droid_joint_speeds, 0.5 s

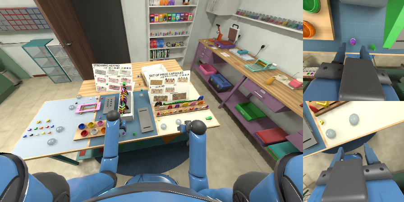R joints 3 -8 136 1 -103 -3, 432 -227 966, 41 0 -91, 1 -100 0, 63. L joints 2 3 113 0 -111 0, 458 228 896, 9 1 -100, 3 -100 0, 45. Torso joints 706. Base. Head 0 49. Camera 109 0 1630, 66 0 -75, 0 -100 0

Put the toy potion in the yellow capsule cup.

[0.00, 0.00, 0.00, 0.00, 0.00, 0.00, 0.33, 0.00, 0.04, -0.11, 0.00, -0.03, -0.01, 0.55, 0.000, 0.000, 0.000, 0.000, 0.00, 0.00]
